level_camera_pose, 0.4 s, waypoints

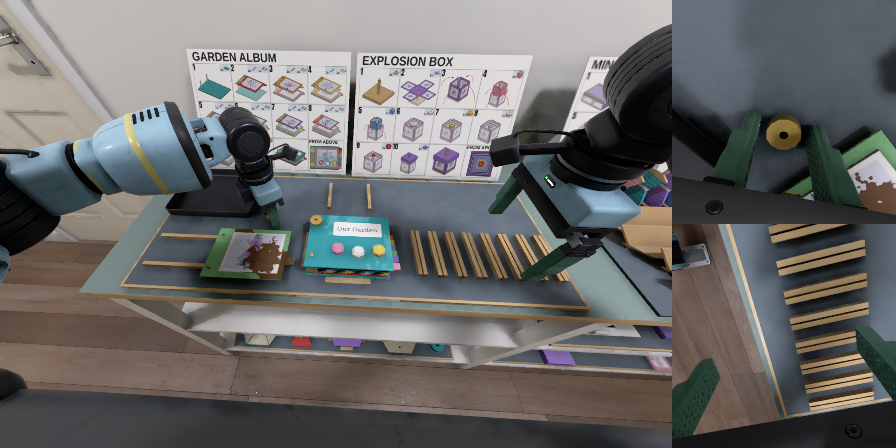R 265 276 198, 0 100 0, 5 0 100, 110. L -155 413 359, 0 100 0, 54 0 -84, 38. Base. Head 3 51. Camera 437, 0 78 63, 100 0 0
R566569300500600500505500600110 L461603340500600500554500416038 B500500500 E500500

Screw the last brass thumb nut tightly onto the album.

L461603340500600500554500416015
